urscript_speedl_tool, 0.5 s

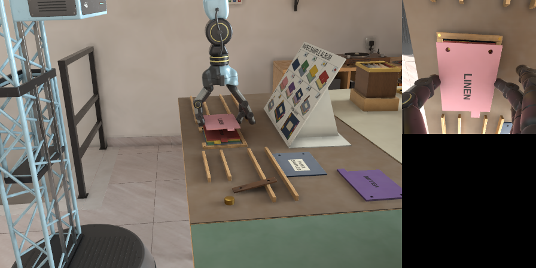R 53 385 1217, 1 100 -1, 100 -1 8, 100, tips 0 -65 176, 30 95 177, 0 58 178, -30 97 176. Camera 448, -1 34 94, 100 3 0

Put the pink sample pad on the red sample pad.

speedl(in_tool([0.001, 0.000, 0.009, 0.00, 0.00, 0.00]), a=5)
rq_move(113)
set_thumb([0.000, 0.000, 0.000])
set_index([0.000, 0.000, 0.000])
set_middle([0.000, 0.000, 0.000])
set_ring([0.000, 0.000, 0.000])
